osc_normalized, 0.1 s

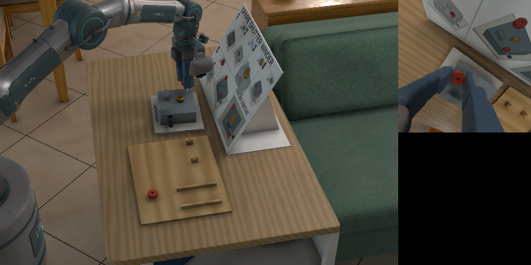R 621 455 88, 0 0 -100, 32 -95 0, 25. Base. Camera 442 -1268 1239, 10 78 -61, 99 -13 -2

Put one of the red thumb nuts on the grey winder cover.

[0.005, 0.000, -0.010, 0.000, 0.000, 0.000, 1.00, 0.000, 0.000, 0.000]
